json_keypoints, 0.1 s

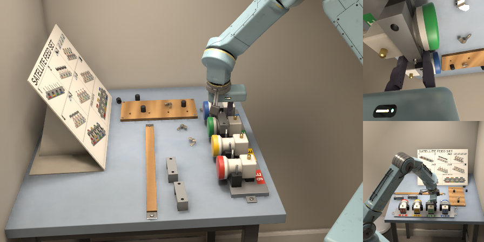R 607 -32 73, 13 -15 -98, 76 65 0, 31. Base. Camera -3 929 692, 53 -69 -49, -80 -61 -1
{"arm": {"points": [591.6, -13.3, 190.4, 587.8, -48.4, 72.9, 626.6, -14.9, 72.8]}, "base": [0.0, 0.0, 0.000]}

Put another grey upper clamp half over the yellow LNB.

{"arm": {"points": [591.2, -4.3, 212.6, 587.0, -38.8, 94.9, 625.8, -5.4, 94.9]}, "base": [0.0, 0.1, 0.000]}
